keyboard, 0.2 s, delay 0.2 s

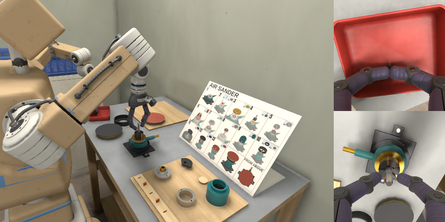R -94 414 764, 0 100 0, -66 0 -75, 21, tips 0 -19 146, 0 19 146. L -365 501 1061, 14 99 2, 13 0 -99, 0, tips 0 7 130, 0 -7 131. Base. Camera 524, 2 41 91, 100 -5 0

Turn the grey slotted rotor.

R> x9 thumb 0 5 0 index 0 -4 0
